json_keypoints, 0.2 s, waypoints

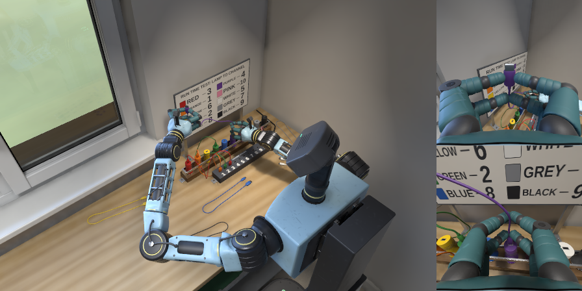R 671 -233 146, 96 13 -23, 12 -99 -5, 0, tips 18 -4 132, 19 7 132, -19 8 131, -19 -8 131. L 610 47 433, 58 -81 0, -81 -58 0, 10, tips 19 13 108, 19 -13 108, -19 -7 108, -19 7 109. Base. Camera -286 624 1294, 56 -44 -70, -64 -77 -2
{"right": {"points": [555.3, -249.0, 173.3, 669.8, -223.5, 146.0, 672.2, -243.3, 145.0], "thumb": [18.3, -3.6, 131.7], "index": [18.6, 6.9, 132.3], "middle": [-18.6, 7.8, 131.5], "ring": [-18.6, -8.3, 131.3]}, "left": {"points": [540.5, 144.7, 432.4, 598.1, 38.4, 432.6, 622.7, 56.0, 432.6], "thumb": [18.6, 13.4, 108.2], "index": [18.6, -13.1, 107.9], "middle": [-18.6, -6.8, 108.5], "ring": [-18.6, 6.5, 108.6]}, "base": [0.0, 0.0, 0.000]}

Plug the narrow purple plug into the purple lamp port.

{"right": {"points": [556.3, -248.4, 162.5, 670.6, -223.1, 134.5, 673.0, -242.9, 133.4], "thumb": [18.3, 7.6, 126.1], "index": [18.6, -12.7, 121.8], "middle": [-18.6, -9.2, 123.0], "ring": [-18.6, 9.8, 122.3]}, "left": {"points": [541.9, 144.0, 431.9, 603.6, 40.7, 431.9, 619.9, 52.3, 432.0], "thumb": [18.6, 12.2, 107.5], "index": [18.6, -10.9, 106.9], "middle": [-18.6, -3.5, 106.4], "ring": [-18.6, 3.1, 106.5]}, "base": [0.4, 0.4, 0.001]}
